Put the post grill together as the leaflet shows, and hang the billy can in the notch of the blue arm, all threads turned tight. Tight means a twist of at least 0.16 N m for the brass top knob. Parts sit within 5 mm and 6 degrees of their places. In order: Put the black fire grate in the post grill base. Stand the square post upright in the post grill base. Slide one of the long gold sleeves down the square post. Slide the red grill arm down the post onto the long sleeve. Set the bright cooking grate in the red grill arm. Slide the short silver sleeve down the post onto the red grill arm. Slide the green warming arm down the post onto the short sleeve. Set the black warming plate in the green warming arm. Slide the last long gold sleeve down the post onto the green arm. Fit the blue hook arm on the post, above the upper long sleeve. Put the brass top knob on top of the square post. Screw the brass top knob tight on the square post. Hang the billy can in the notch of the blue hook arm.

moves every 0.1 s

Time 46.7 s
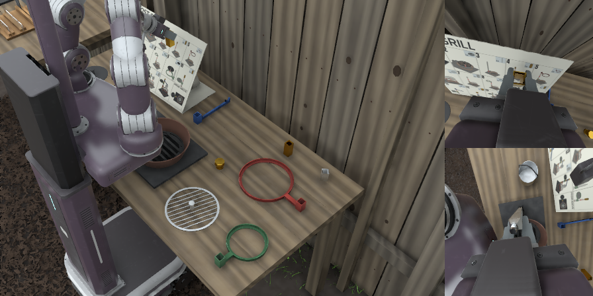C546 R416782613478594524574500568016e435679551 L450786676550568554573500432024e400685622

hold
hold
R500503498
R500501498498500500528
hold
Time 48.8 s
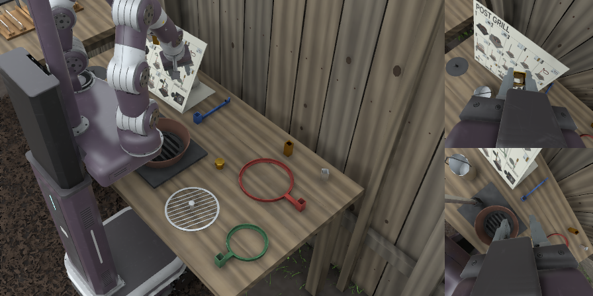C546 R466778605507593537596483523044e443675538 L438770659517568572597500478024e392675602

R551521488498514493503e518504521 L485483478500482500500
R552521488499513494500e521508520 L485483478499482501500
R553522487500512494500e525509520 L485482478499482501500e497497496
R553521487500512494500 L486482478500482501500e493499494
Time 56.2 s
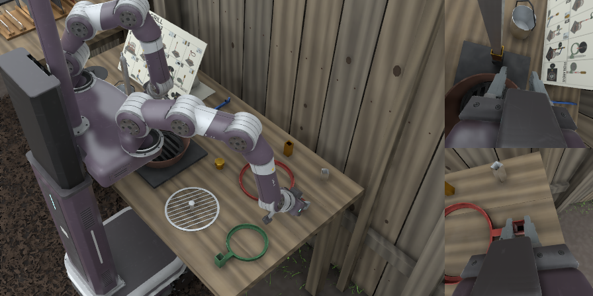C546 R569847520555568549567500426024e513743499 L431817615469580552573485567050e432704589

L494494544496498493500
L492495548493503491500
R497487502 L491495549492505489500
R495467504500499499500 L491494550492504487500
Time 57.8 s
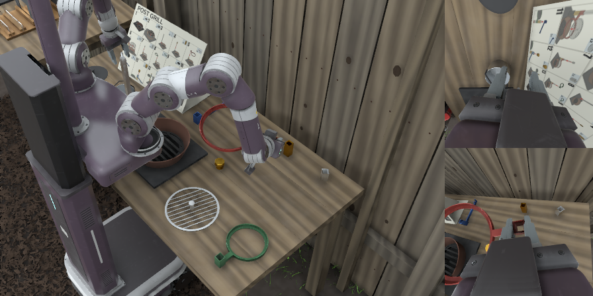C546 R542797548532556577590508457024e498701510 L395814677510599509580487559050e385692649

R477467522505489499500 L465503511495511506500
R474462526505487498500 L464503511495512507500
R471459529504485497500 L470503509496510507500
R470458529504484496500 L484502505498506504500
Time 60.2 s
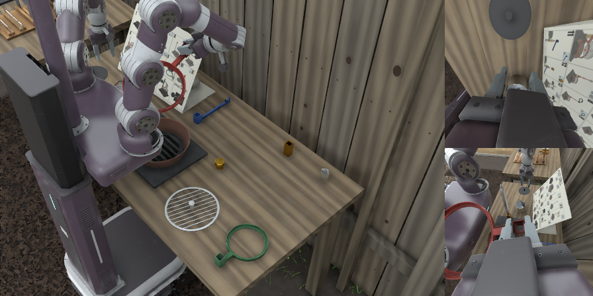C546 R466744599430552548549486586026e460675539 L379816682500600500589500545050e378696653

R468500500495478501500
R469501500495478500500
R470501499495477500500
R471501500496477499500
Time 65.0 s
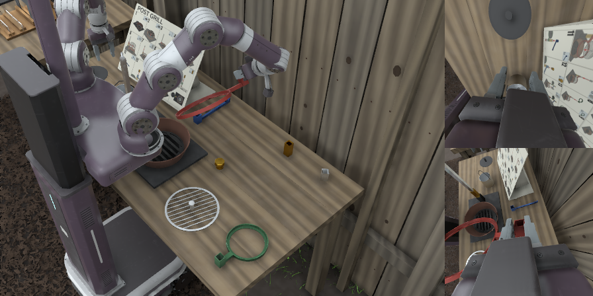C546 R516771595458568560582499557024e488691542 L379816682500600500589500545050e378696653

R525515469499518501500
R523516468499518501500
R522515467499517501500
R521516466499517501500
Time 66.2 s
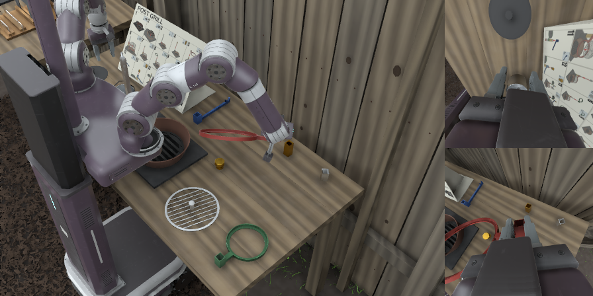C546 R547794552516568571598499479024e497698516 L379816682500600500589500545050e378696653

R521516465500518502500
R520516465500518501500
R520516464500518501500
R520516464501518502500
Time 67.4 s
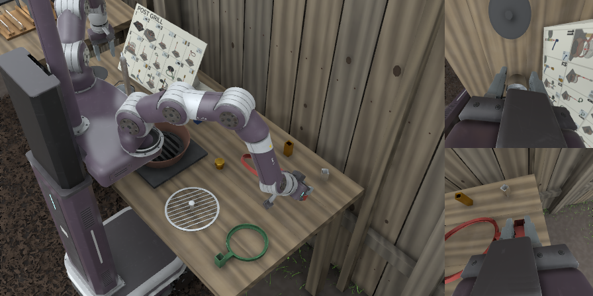C546 R568824517554569548567499425024e508723500 L380816682500600500589500545050e378696653

R498516502
R498517502
R498518501
R498518501
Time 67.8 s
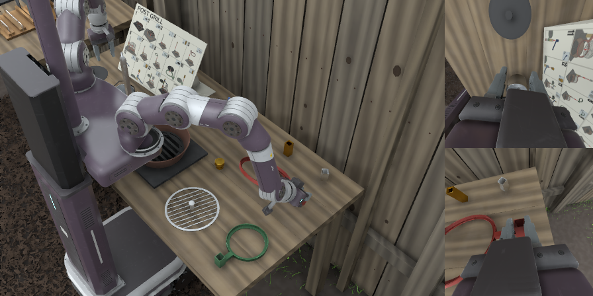C546 R568833517554569549567500426024e510730499 L379816682500600500589500545050e378696653

R499517500
R499517500
R499516500
R499514500
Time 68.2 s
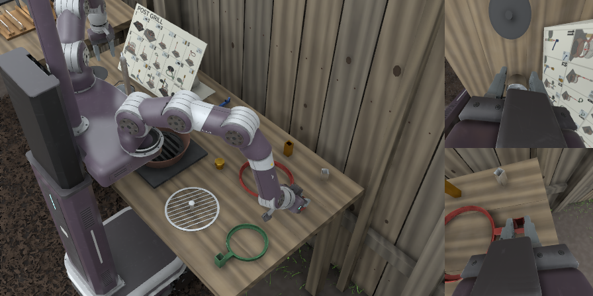C546 R568840518554569549567500426024e511738498 L379816682500600500589500545050e378696653

R499510499
R498505500
hold
hold
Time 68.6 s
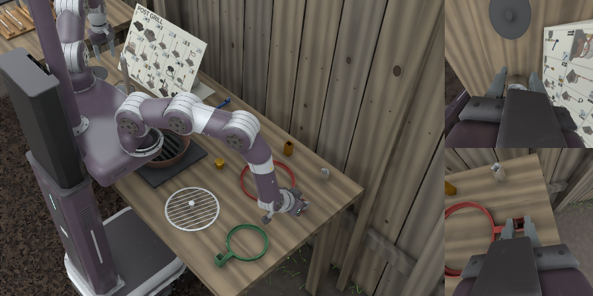C546 R568844517554568549567500426024e512741498 L379816682500600500589500545050e378696653

R499501500501500501516
hold
hold
R499499500
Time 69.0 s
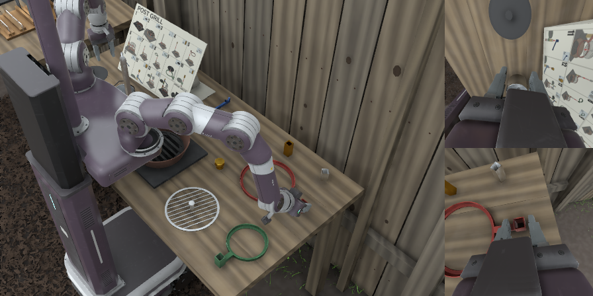C546 R568845518554569549567501426040e512741498 L379816682500600500589500545050e378696653

R499499500
R503503501
R506506502
R504504502
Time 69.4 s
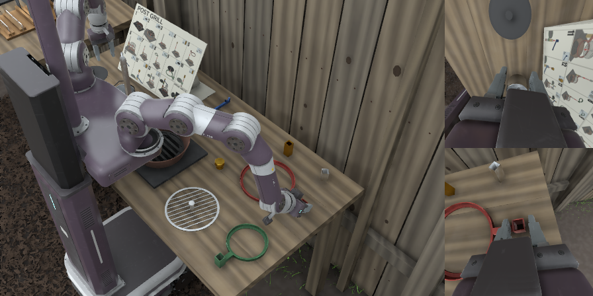C546 R569846518554569549567501426040e512743499 L379816682500600500589500545050e378696653

hold
hold
R499498499500499500460
hold
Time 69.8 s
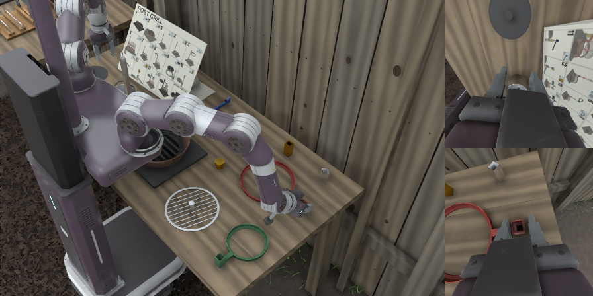C546 R570847518553569549567501426040e512744499 L379816682500600500589500545050e378696653

hold
hold
hold
hold
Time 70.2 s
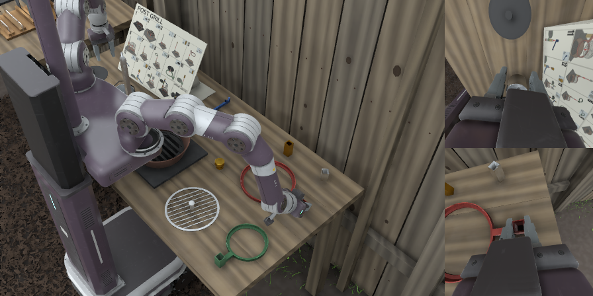C546 R570847518553569550568501426024e512744499 L379816682500600500589500545050e378696653

R499496500 L499499502
R498482500 L500500512
R496467501501501500500 L500500524
R493464501501506500500 L499500534
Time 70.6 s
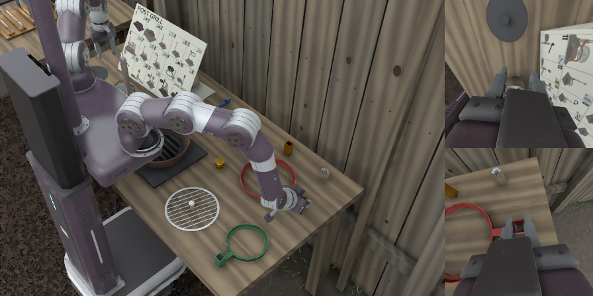C546 R570842518554569549567500426024e511737499 L380816685499600500589501545050e378698655

R490469501501512500500 L499500538
R488476501501515501500 L500500534
R488482501502515501500 L500500526
R487485501502515501500 L500499514
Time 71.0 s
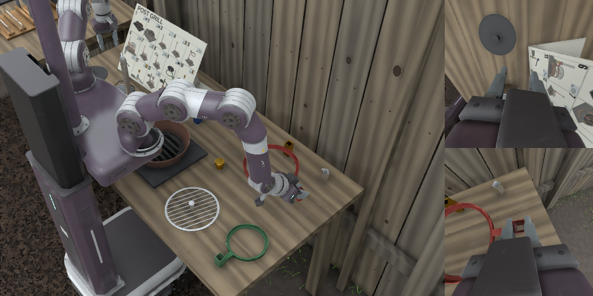C546 R566831518563569537552499414024e508725503 L380816700499600499589501545050e378704660

R487485501502516501500e498481513 Le500502501
R486485500502516501500
R486486500501516501500 L499500499
R487485500501516501500
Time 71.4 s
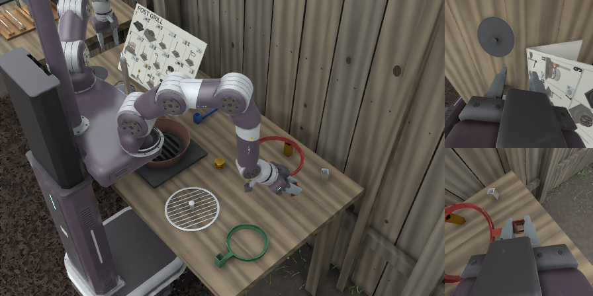C546 R560824518571568518525499403024e506717510 L380816702499600500589501545050e378704660

R486485500502516500500
R486485500502516500500
R485485500501515500500
R482482502501511500500
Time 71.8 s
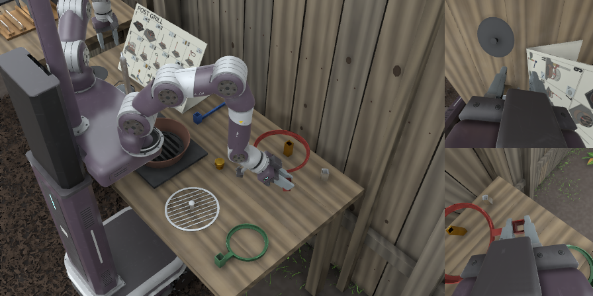C546 R555819518573568502503499400024e503710519 L380816702499600500589501545050e378704660

R480480504502505500500
R487486502
R496494500
hold
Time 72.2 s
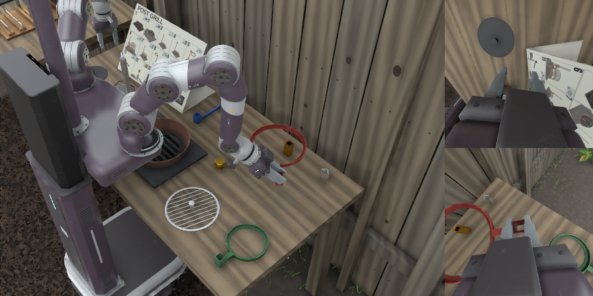C546 R548813519573569496495500400024e500705521 L380816702500600500589500545050e378704660

R501499500502500500500
hold
hold
R499498500502500499500
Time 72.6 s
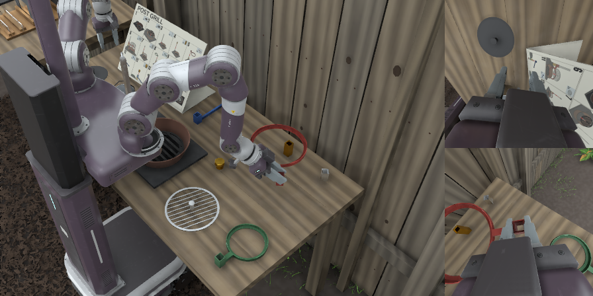C546 R549813519572569497495500400024e500705521 L380816702499600500589501545050e378704660

R499498500
B496500500
R499498500502500500500 B484501500
B472503500
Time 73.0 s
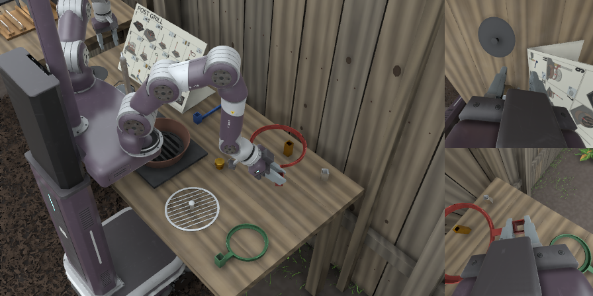C546 R548814518572569497495500400024e498705519 L379816701499600500589501545050e376704658

B468504500
B475503500
hold
hold
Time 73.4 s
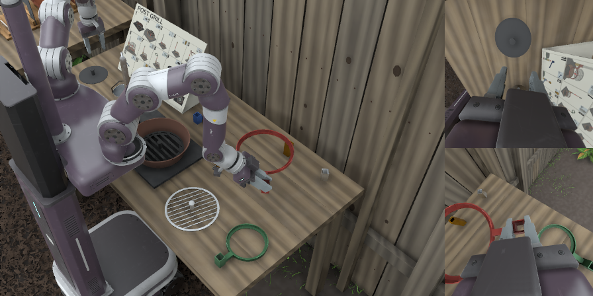C546 R537812510573568498495501400024e489705513 L368815694500600500589500545050e368704652

hold
hold
hold
hold
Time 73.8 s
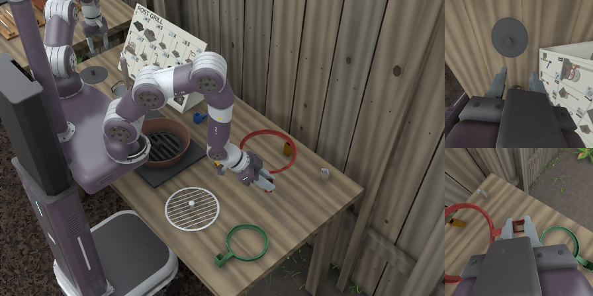C546 R540814512572569497495500400024e490705514 L370816695499600500589501545050e368704652

hold
hold
hold
hold
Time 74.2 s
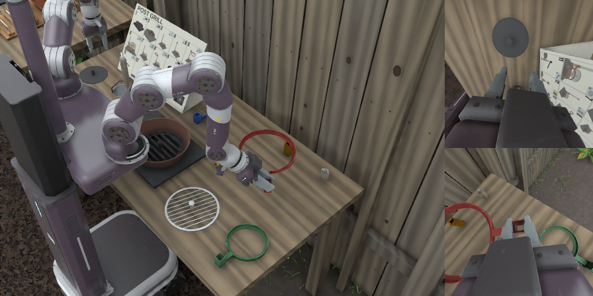C546 R539814512573569497495501400024e490705514 L370816695499600500589501545050e368704652

R488489516
R478481534
R473477544501497500500
R474477545501493500500
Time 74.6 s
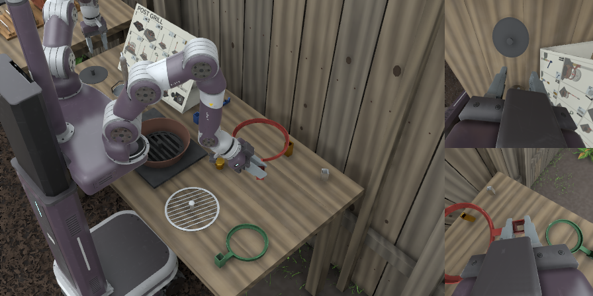C546 R532807523573569498496500400024e484699524 L370816695499600500589500545050e368704652

R479481538502488500500
R483486530502484500500e481487505
R485488526502482500500e480490499 Le500501500
R486488525502481500500e482490497
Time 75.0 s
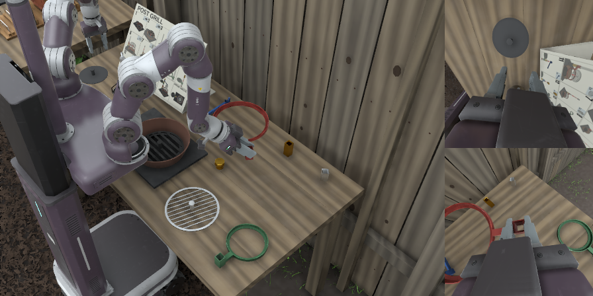C546 R524802537572569511515501401024e475693528 L370816695499600500589501545050e368704652

R486487525502481499500e484490497
R485488525502481499500e482492497 Le500502500
R485487525501481500500
R485487525501481500500
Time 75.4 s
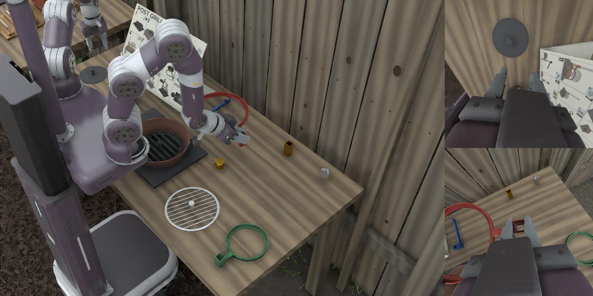C546 R518796549565568534546500411024e467689527 L370816695499600500589501545050e368704652

R484488525502482500500
R485488525502482500500e486493499 Le500500501
R484488525502481500500
R483487524501481500500
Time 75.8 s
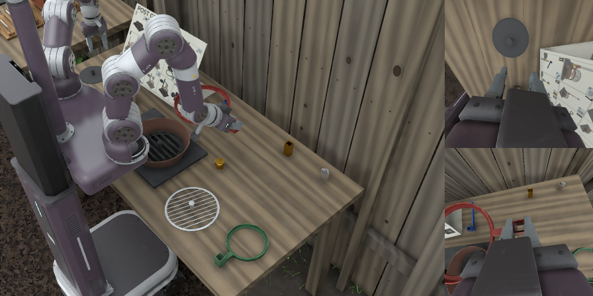C546 R512792559555568549566500425024e462685526 L370816695499600500589501545050e368704652

R484487524501481500500
R484488524502481501500
R483488523502481501500
R483488523501482500500
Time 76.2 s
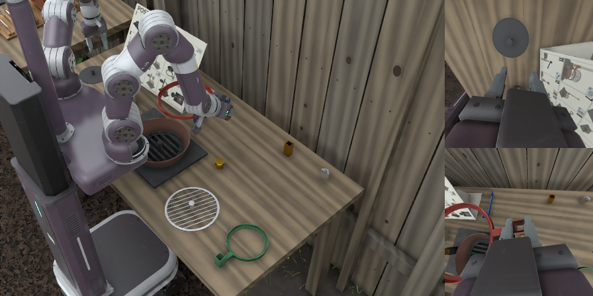C546 R504786571536568564587500450024e459682527 L370816695499600500589501545050e368704652

R483488523501482500500
R483487523501481501500
R483487522501481501500
R483488522501481501500
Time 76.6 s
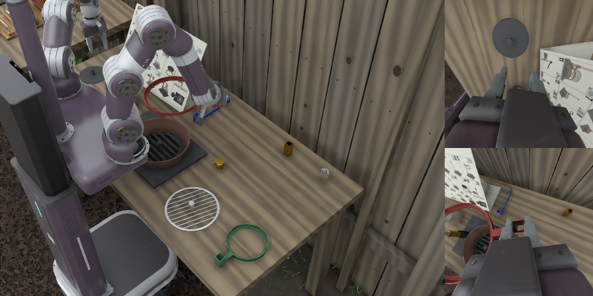C546 R498782580520568570596500473024e457680529 L370816695499600500589500545050e368704652

R483488522502481501500
R483488522501482501500
R483487522501482501500
R483487522501481501500
